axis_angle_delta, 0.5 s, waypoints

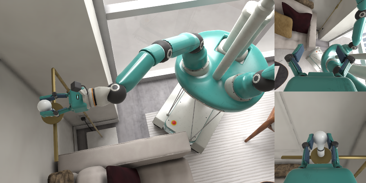R 770 -429 1394, 73 -69 4, -69 -73 0, 40. L 367 289 1335, 36 -72 -60, -67 -64 38, 96. Camera 800 -40 2063, -33 -23 -91, -56 83 -1

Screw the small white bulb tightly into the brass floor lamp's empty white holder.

right position: 0.0 0.0 0.1; rotation: -0.69 -0.72 -0.10 0.2; gripper: 5.6
left position: -0.1 0.0 0.0
